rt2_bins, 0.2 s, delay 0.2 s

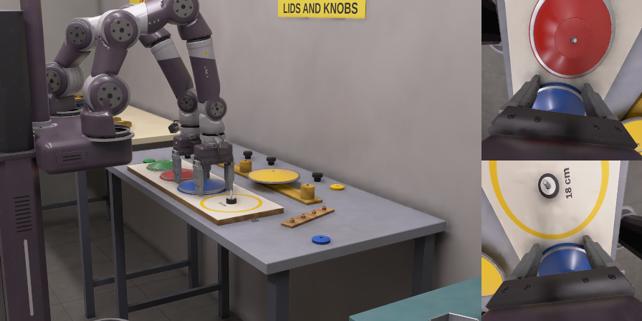R 333 -247 30, 0 -1 -100, -100 3 0, 81. L 336 -108 31, 0 1 -100, 100 -3 0, 81. Base. Camera -480 -1699 512, 51 83 -24, 85 -53 -1

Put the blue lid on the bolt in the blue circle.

0 128 126 128 128 128 128 38 128 131 128 128 128 128 38 128 128 128
